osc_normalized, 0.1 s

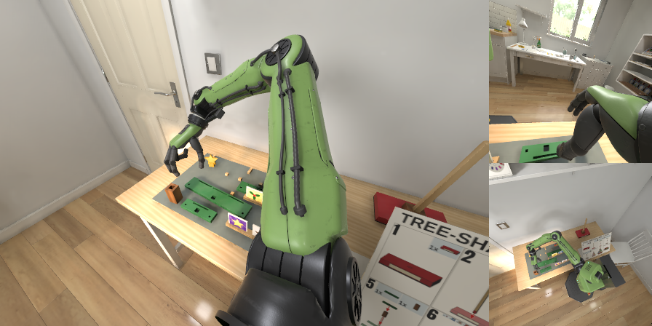R 445 -333 190, -23 24 -94, 44 89 12, 64, tips 15 7 124, 24 86 125, 6 87 126, -10 40 66. Base. Head -60 39. Camera 93 -75 531, 39 -68 -63, -87 -50 0

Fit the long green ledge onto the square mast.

[-0.001, 0.001, -0.048, 0.000, 0.000, 0.000, -0.35, 0.000, 0.000, 0.000, 0.000, 0.000, 0.000, 0.000, 0.000, 0.000, 0.000, 0.000, 0.000, 0.000, 0.000, 0.000, 0.000, 0.000]
